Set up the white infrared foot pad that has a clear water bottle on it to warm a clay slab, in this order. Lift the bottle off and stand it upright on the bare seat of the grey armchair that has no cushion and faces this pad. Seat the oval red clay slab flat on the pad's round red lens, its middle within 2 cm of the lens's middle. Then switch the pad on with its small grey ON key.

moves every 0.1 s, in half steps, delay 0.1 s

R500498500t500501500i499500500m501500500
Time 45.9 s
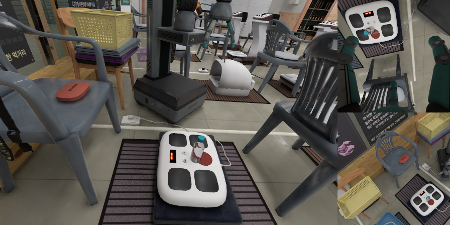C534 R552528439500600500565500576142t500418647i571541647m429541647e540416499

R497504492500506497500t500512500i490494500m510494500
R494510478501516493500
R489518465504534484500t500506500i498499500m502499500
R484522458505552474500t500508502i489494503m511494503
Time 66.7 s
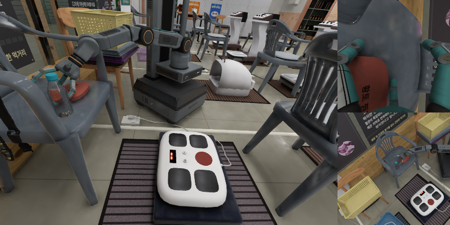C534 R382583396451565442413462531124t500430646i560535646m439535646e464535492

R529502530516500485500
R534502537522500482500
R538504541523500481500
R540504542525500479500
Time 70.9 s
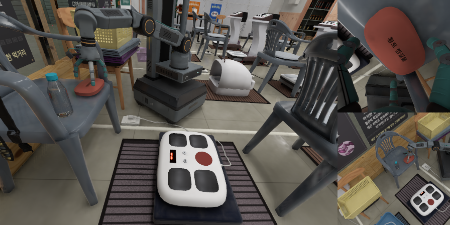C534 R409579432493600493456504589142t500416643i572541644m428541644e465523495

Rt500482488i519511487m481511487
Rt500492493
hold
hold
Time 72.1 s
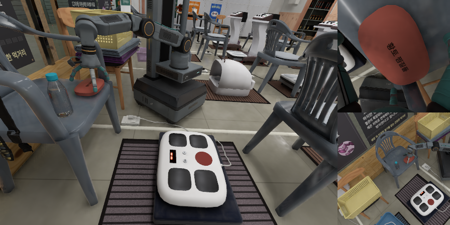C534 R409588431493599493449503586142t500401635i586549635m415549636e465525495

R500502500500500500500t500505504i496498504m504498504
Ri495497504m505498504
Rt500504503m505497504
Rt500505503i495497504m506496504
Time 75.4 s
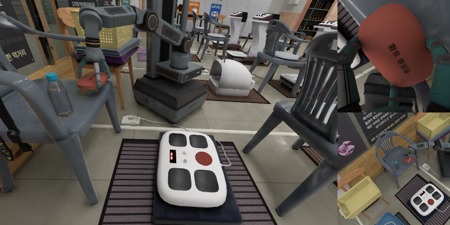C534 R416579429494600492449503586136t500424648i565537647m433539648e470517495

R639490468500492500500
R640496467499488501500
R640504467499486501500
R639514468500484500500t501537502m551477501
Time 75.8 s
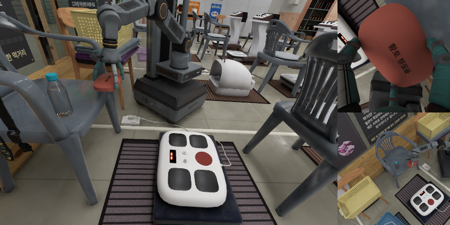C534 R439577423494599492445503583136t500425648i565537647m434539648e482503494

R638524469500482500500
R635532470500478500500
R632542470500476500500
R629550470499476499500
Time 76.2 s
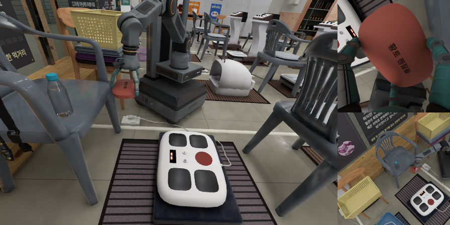C534 R461582418494599492437503577136t500425648i566537647m434539648e494498493

R626558470499478499500t501537502i447468496m551478501
R622564471497478500500t501537502
R621570473497478500500t501537502m550479501
R617574474499476501500t501536502i446468496
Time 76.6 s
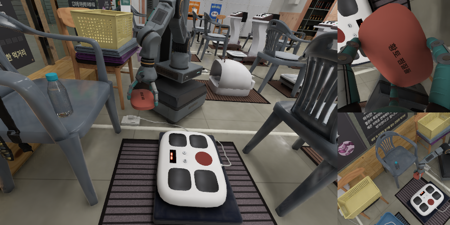C534 R481592412496599490427504568136t500425648i566537647m434540648e503498489

R617576474500476500500t502536502
R612576473500476500500t502536502
R614578475499476499500t502536502
R614578475499478499500t502536502
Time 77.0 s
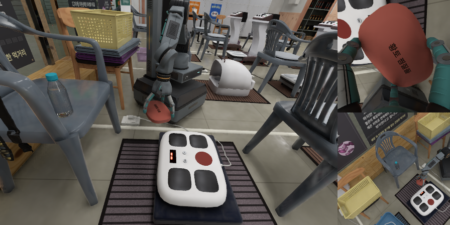C534 R499605408497599490419503558136t500425648i566537647m434540648e512503483

R615580473497478500500t502536502m549479501
R614580472497478500500t502536503i445469496
R614580472497476500500t502536503
R612578473499478499500t502535503
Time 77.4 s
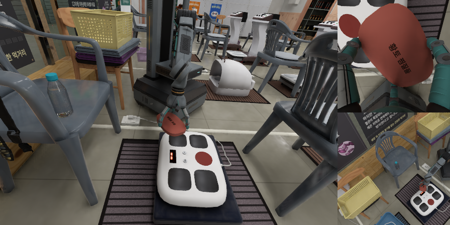C534 R518618403498599489412504548136t500425648i566538647m434540648e521512477

R614578475499480499500t502535502m548479502
R614578475499482499500t502535502
R614578475497484500500t502535502
R612580473497488500500t502535503m548480502
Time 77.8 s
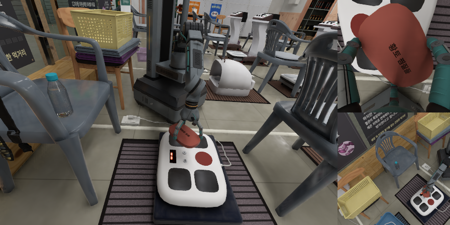C534 R536632399500599489408504538136t500425648i566538647m434540648e531524472

R612580473499492501500t502535502
R608578475500494500500t502535502i444468495
R597570478t502535502
R581560480t503535502m547480502
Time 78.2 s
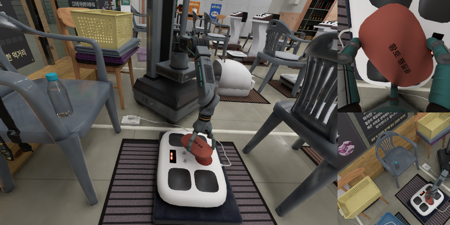C534 R553645395500599489406504533136t500425648i566538647m434540648e541541469

R563546485t503535502
R545530490497500500500t503534502
R525514493t503534502m547481502
Rt503534502
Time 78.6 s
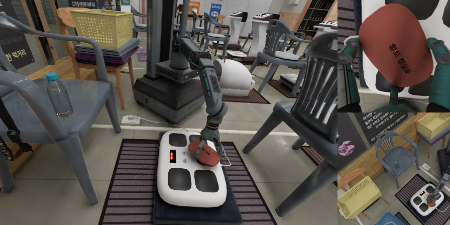C534 R563653392500599489406504533136t500425648i566538647m434540648e548557469

Rt503534502
R500496500t503534502m546481502
Rt503534502
Rt503534502i443469495
Rt503534502
Rt503534502
Rt503533502m546482503
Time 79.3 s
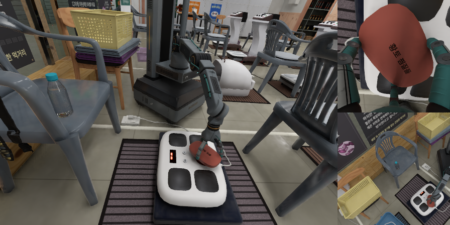C534 R564654392500599488406504533136t500425648i565538647m434540648e548559470

R499492499t503533502i443468495
Rt503533502
Rt503533502m546482503
R500494500t503533502
Rt503533502m546483503
Rt503532502
Rt503532502i443467495
R500502500t503532502m545483503
R500510500t504532502
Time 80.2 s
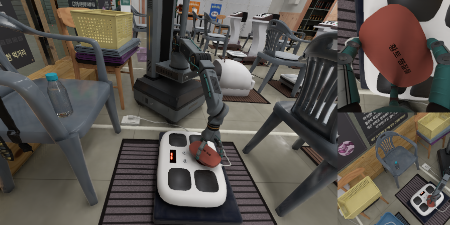C534 R564654392500599488406504533136t500426648i565539647m433540648e548559470

R499518501t504532502m545484503
R500520503500500500500t504532502
R500520503t504532502
R500520500t504532502
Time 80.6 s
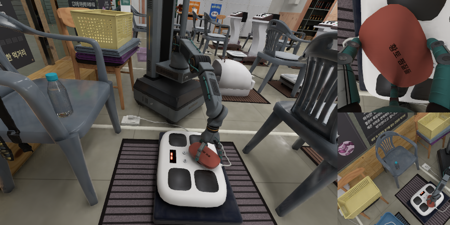C534 R564656392500599488406504533136t500426648i565539647m433541648e548562470

R500516500t504532502
Rt504532502
Rt504532502m544485503
Rt504531502
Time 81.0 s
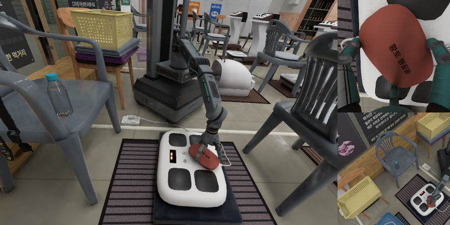C534 R564659392500599489406504533136t500426648i565539647m433541648e548566470

Rt504531502
Rt504531502
R500502497t502528503i447470497m538482504
Rt502513502i476486504m518494504
Rt500499500i501500500m500501500
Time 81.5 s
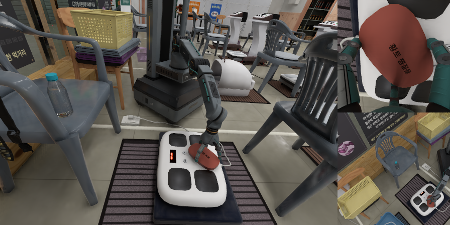C534 R564659392500599489406504533137t500425648i565539647m433541648e548567470

R501502499t500498500i502501500m498502499
Rt500496500i504502500m497502498
Rt500486494i511506495m488506492
R500498500500500500500t500485493i512506494m485507490
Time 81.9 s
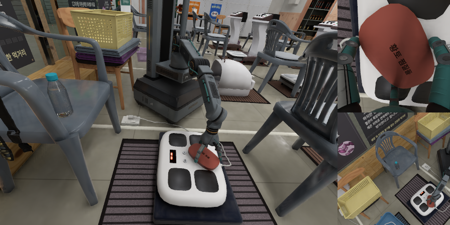C534 R564660392500599489406504533142t500421648i570541646m430543646e548567470

Rt500490495i508504496
Rt500497498m498500499
Rm503498503
hold
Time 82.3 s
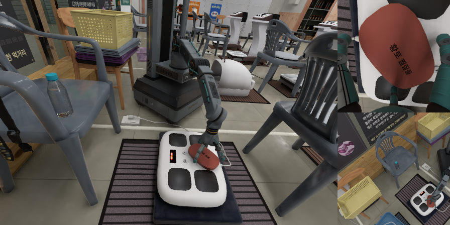C534 R564660392500599489406504533142t500408641i580546641m418548639e548567470

hold
hold
R500488500
R500474500
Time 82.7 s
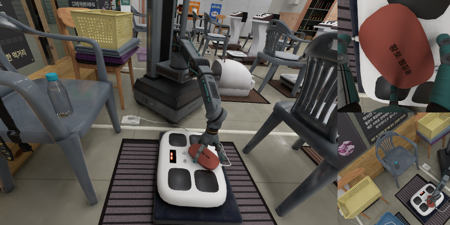C534 R564660392500599489406504533142t500409641i580546641m421546641e548567470

R497452494
R493434490499500499500
R476430473491500495500
R457438455483498489500
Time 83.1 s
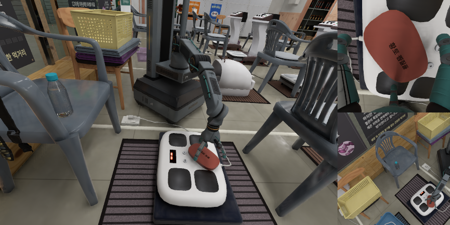C534 R563653391501599488406504533142t500409641i580546641m421546641e548561470

R441454437473496485500
R432464426464492483500
R431470422457492485500
R428474422454494488500
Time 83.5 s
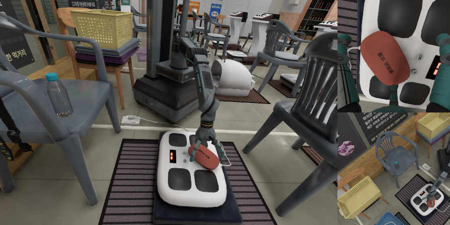C534 R555646381509596474406516528142t500409641i580546641m421546641e541553468

R429476423453498492500
R431482425456502497500
R444492437465504500500
R460508455
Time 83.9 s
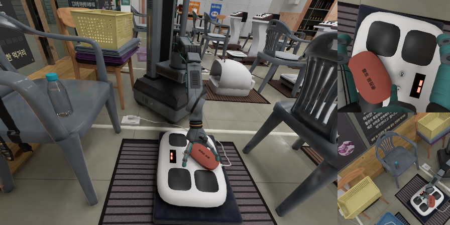C534 R544642368513587452406527522142t500409641i580546641m421546641e533550467

R479514475489502500500
R490510488
hold
hold
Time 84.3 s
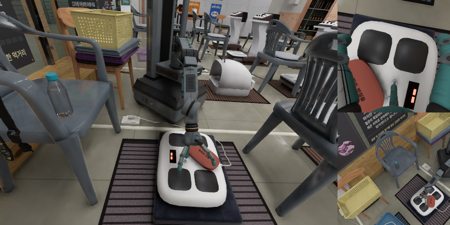C534 R540644364513583446406528521142t500409641i580546641m421546641e530555467

hold
R500506500
R500514500
R501522501
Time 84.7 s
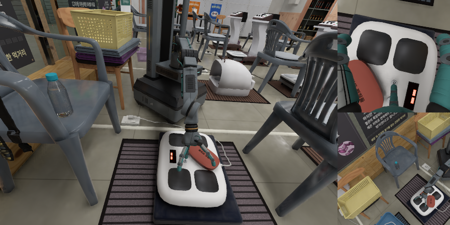C534 R540645363512583446406528521142t500409641i580546641m421546641e530555467

R501526501
R500526500
R500524500
R500522500
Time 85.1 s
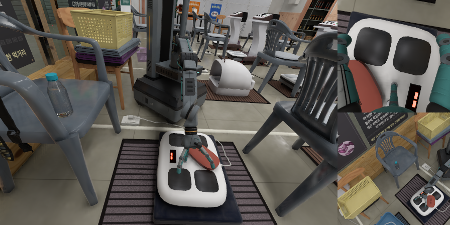C534 R540649363512583446406528521142t500409641i580546641m421546641e530560467

R499520501
hold
Rm499500499
hold
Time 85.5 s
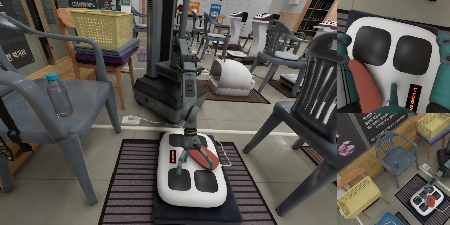C534 R540650364512584447406527521142t500409641i580546641m422545642e530563467

R501512499
Rm497501499
hold
Rm496502499
